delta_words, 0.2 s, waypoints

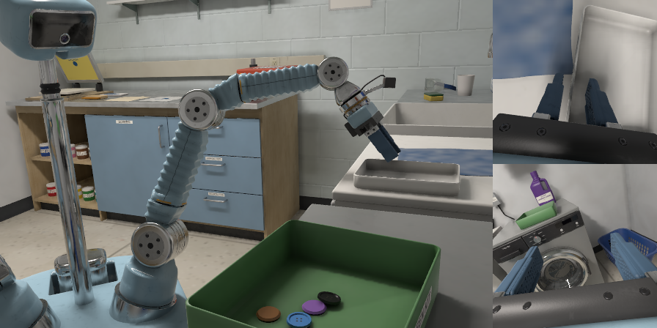R -585 212 620, 78 7 -62, -62 17 -77, 94. L 317 251 974, 55 79 -26, -42 0 -91, 32. Camera 300, -1 26 97, 100 5 0

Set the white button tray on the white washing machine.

R right 0 tipaway 0 L left 34 up 30 away 7 tipaway 0 open 40
